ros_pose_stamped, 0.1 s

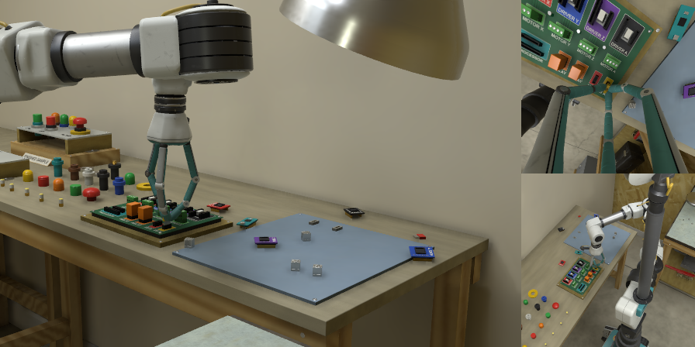R 390 -243 43, -2 2 -100, 1 -100 -2, 1, tips 0 -10 198, 3 4 198, -5 4 198. Base. Camera -448 -1244 418, 72 66 -22, 67 -74 2
pose: {position: {x: 0.3901, y: -0.2426, z: 0.0425}, orientation: {x: -1.000, y: -0.003, z: 0.008, w: 0.012}}
gripper: {position: 0.0014}
thumb: {thumb_x: 0.0000, thumb_y: -0.0099, thumb_z: 0.1984}
index: {index_x: 0.0035, index_y: 0.0040, index_z: 0.1982}
middle: {middle_x: -0.0046, middle_y: 0.0039, middle_z: 0.1979}
base: {forward: 0.0000, left: 0.0000, turn_left: 0.000}

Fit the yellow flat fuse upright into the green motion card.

pose: {position: {x: 0.3893, y: -0.2415, z: 0.0415}, orientation: {x: -1.000, y: -0.003, z: 0.002, w: 0.001}}
gripper: {position: 0.0027}
thumb: {thumb_x: 0.0000, thumb_y: 0.0026, thumb_z: 0.1942}
index: {index_x: -0.0096, index_y: -0.0053, index_z: 0.1922}
middle: {middle_x: 0.0084, middle_y: -0.0054, middle_z: 0.1919}
